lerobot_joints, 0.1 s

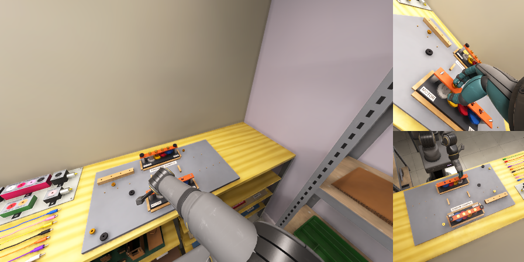R joints 12 -19 34 136 -9 24 30, 391 126 100, 2 0 -100, 100 2 2, 24, tips 13 20 105, 20 57 105, 5 57 105. Torso joints 508. Base. Camera 17 121 625, 76 -35 -55, -42 -91 0
{"j1.pos": 11.6, "j2.pos": -18.6, "j3.pos": 33.8, "j4.pos": 136.0, "j5.pos": -8.8, "j6.pos": 24.2, "j7.pos": 29.8, "grip.pos": 30, "thumb_x.pos": 13.0, "thumb_y.pos": 20.3, "thumb_z.pos": 104.7, "index_x.pos": 19.7, "index_y.pos": 57.1, "index_z.pos": 104.9, "middle_x.pos": 5.3, "middle_y.pos": 56.8, "middle_z.pos": 104.8, "t1.pos": 507.5, "forward.pos": 0.0, "left.pos": 0.0, "turn_left.pos": 0.0}

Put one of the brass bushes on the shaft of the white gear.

{"j1.pos": 9.0, "j2.pos": -17.8, "j3.pos": 30.8, "j4.pos": 132.5, "j5.pos": -6.5, "j6.pos": 28.2, "j7.pos": 25.3, "grip.pos": 41, "thumb_x.pos": 13.1, "thumb_y.pos": 19.6, "thumb_z.pos": 104.7, "index_x.pos": 19.7, "index_y.pos": 64.7, "index_z.pos": 106.4, "middle_x.pos": 6.1, "middle_y.pos": 65.4, "middle_z.pos": 106.3, "t1.pos": 507.1, "forward.pos": 0.1, "left.pos": 0.0, "turn_left.pos": 0.0}
